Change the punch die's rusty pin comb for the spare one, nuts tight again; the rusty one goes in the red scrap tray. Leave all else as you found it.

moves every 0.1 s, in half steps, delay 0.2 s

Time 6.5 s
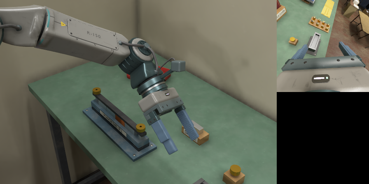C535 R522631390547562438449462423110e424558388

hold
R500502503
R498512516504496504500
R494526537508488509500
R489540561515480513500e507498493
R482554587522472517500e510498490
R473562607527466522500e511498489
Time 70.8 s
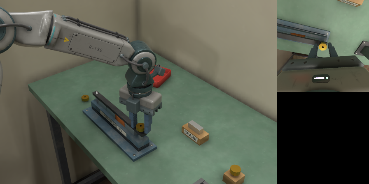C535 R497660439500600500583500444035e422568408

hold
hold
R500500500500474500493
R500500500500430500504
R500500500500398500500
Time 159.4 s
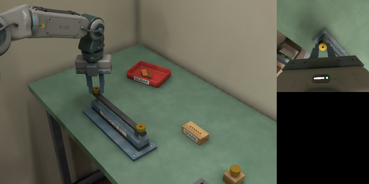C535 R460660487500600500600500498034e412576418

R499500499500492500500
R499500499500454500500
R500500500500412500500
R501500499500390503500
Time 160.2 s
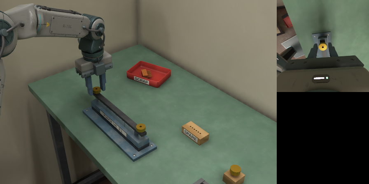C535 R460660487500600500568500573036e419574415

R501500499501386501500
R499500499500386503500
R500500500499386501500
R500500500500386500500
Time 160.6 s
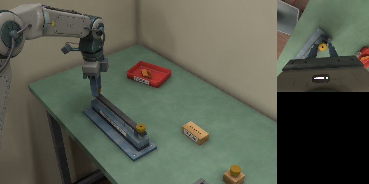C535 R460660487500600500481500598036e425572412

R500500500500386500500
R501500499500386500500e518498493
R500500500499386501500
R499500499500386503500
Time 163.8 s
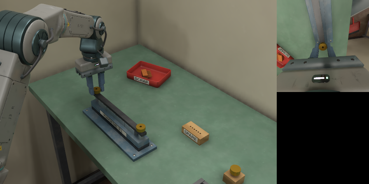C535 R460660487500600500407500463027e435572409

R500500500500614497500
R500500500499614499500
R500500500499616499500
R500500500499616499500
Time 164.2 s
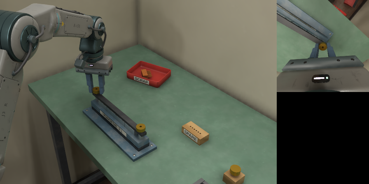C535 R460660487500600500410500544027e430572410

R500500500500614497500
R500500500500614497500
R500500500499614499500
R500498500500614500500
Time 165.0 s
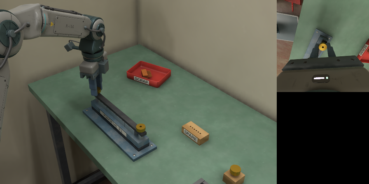C535 R460661487500600500561500579027e418574415

R501498501501614499500
R501498501500608500500
R501498501500568500500
R501498501501526499500
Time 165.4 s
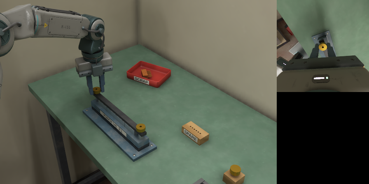C535 R460661487499600500598501518027e413576418

hold
hold
R501498501500498500510
R501498501500498500509
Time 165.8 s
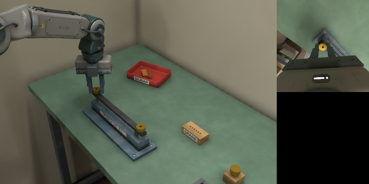C535 R460661487500600500600500497027e412576418

hold
hold
R500500500499492499500
R500500500500454500500
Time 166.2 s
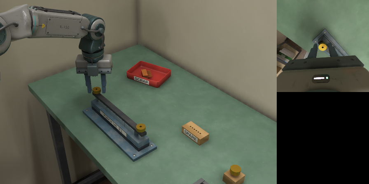C535 R460660487500600500600500498036e412576418

R499502499500412500500
R501500499500390500500
R500500500501386501500
R500500500501384501500
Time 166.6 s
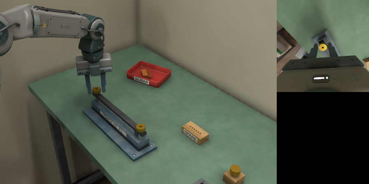C535 R460661487500600500592500539036e416575417

R501500499500384500500
R500498500500386500500
R500500500499386501500
R500500497499386501500
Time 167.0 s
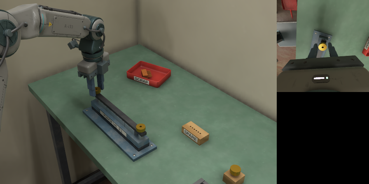C535 R460660487501600500532499595036e421573414

R499500499499386501500
R500500500501386501500
R500500500501386501500
R501500499499386501500
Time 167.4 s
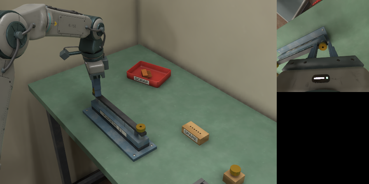C535 R460660487500600500452500587036e427572411

R500500500499386501500
R500500500501386501500
R500500500501386501500
R500500500500384500500
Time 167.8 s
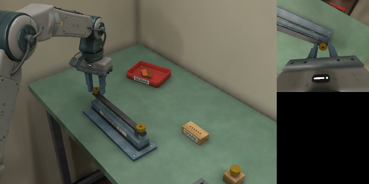C535 R460661487500600500403500523036e432572409

R500502500500384500500
R501498499500386500500
R501498499499386501500
R500500500499386501500
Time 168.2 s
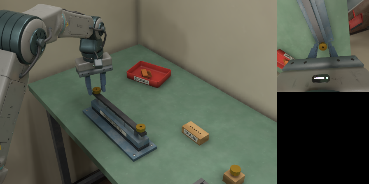C535 R460660487500600500418500443036e438572407

R500502500501386501500e518504493
R499500499501386501500
R497500500500392500500
R500500500500432500500
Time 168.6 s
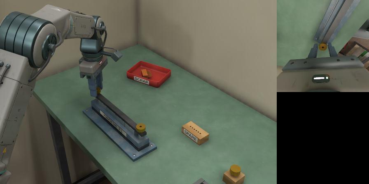C535 R460660487500600500487500401036e442573406

R500500500500474500500
R500500500
hold
R500500500500502500486
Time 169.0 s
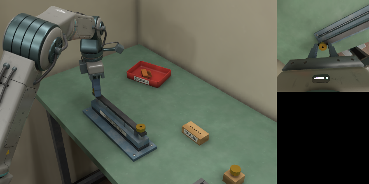C535 R460660487500600500528500404036e444574405

hold
hold
hold
R500498500500508500500
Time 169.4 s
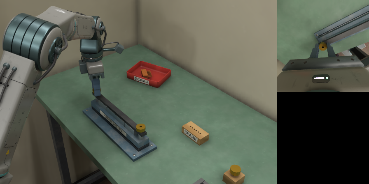C535 R460660487500600500527500404027e444574405

R500498500500546500493
R500498500500588500504
R501498499500610500500
R501498499500614500500
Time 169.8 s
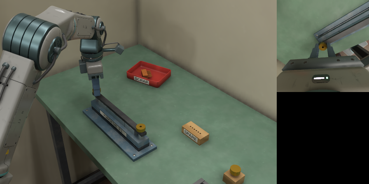C535 R460660487500600500506500400027e442573406

R501498499500614497500
R501498499499614499500
R501498499499616499500
R501498499499616499500
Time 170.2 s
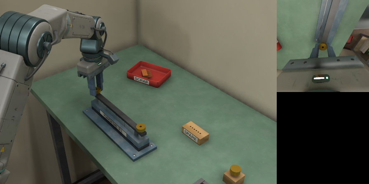C535 R460661487500600500423500436027e437572408

R501498499499614499500
R501498499499614499500
R500498500499614499500
R499498499500614497500
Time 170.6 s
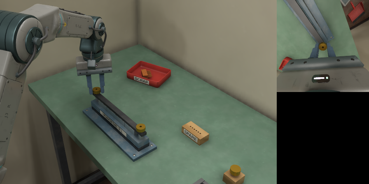C535 R460661487500600500401500514027e432572410

R500498500500614497500
R500498500499616499500
R500498500500616500500
R500498500500614497500
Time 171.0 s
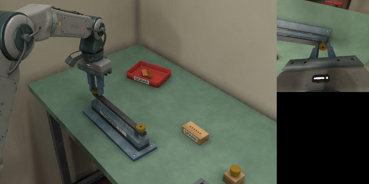C535 R460661487499600500444500583027e427573412

R500498500500614497500
R500498500499614499500
R500498500500614500500
R500498500499614499500
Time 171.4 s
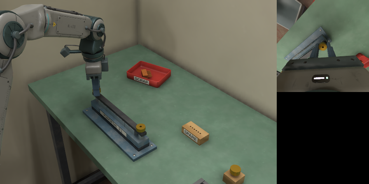C535 R460661487500600500524500597027e421573414

R500498500499616499500
R501498501499616499500
R501498501501614499500
R501498501500606497500
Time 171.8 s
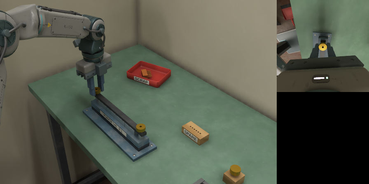C535 R460661487499600500588501547027e416575416

R501498501500568497500
R501498501500526500500
hold
hold
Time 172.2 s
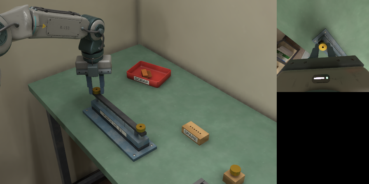C535 R460661487500600500600500498027e413576418

R500500500500500500500
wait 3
R500500500500498500510
R500500500500500500509
R500500500500500500500
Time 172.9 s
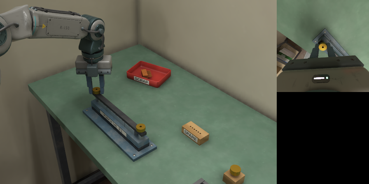C535 R460661487500600500600500497027e413576418

hold
R501500499500496500500
R500500500500462500500
R501498501500418500500
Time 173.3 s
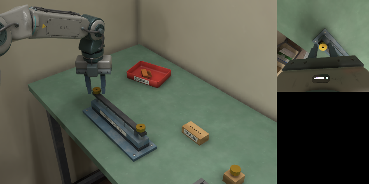C535 R460661487500600500600500499036e413576418

R501498501501392501500
R500498500501386501500
R500500500501386501500
R500500500501386501500
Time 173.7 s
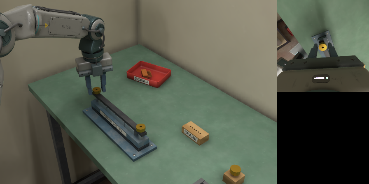C535 R460661487500600500584500554036e418574416

R500500500500386500500
R499498499500384500500
R499500499499384501500
R501500499500386503500
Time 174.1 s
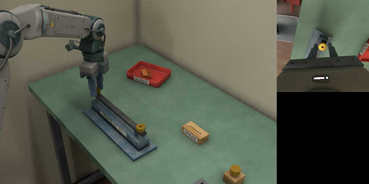C535 R460661487500600500516500599036e423573413

R500500500501386501500
R500500500501386501500
R500500500500386500500
R500500500500386500500
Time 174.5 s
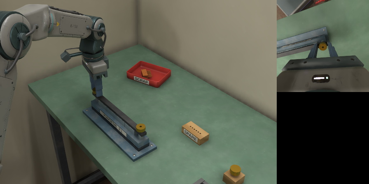C535 R460661487500600500430500571036e429572411

R500500500500386500500
R501500499499386501500
R501500499499386501500
R500500500501386501500
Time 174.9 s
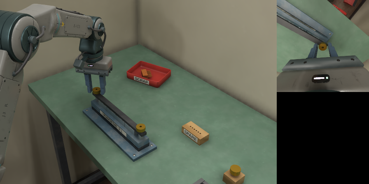C535 R460661487500600500400500496036e434572409

R500500500501386501500
R500500500500384500500
R500500500500384500500
R499500499500386503500
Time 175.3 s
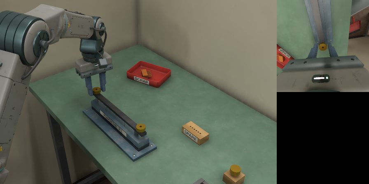C535 R460661487500600500428500430036e439573407

R501500499500386503500
R500500500500386500500
R500500500500386500500
R499500499501388501500
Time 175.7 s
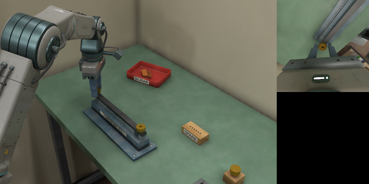C535 R460661487500600500514500401036e445574405

R500500500501422501500
hold
R499500501500494500500
hold
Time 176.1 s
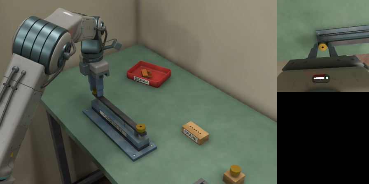C535 R460660487500600500564500423036e449575404

R500500500500500500486
hold
hold
hold
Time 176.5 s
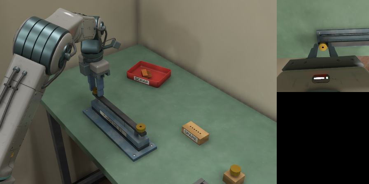C535 R460661487500600500565500424027e449575404

R500500500500504500493
R500500500500538500504
R500500500500582500500
R500500500499608499500
R500500500499614499500
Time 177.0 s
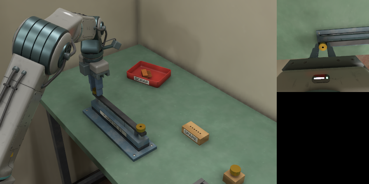C535 R460661487500600500540500408027e447575405

R500500500499614499500
R500500500499614499500
R501500499499614499500
R501500499499616499500
